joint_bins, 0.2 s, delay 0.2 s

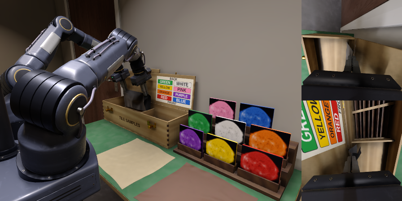R joints -32 80 15 32 -45 71 -43, 636 160 187, 31 0 -95, -95 0 -31, 2. L joints 15 43 3 69 -22 48 -95, 636 360 187, 30 0 -95, 95 -1 30, 2. Torso joints 570. Base. Camera -38 -610 412, 66 71 -25, 73 -68 -3

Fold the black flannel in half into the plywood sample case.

129 128 129 136 130 127 131 11 130 129 127 133 128 127 128 11 128 128 128 128
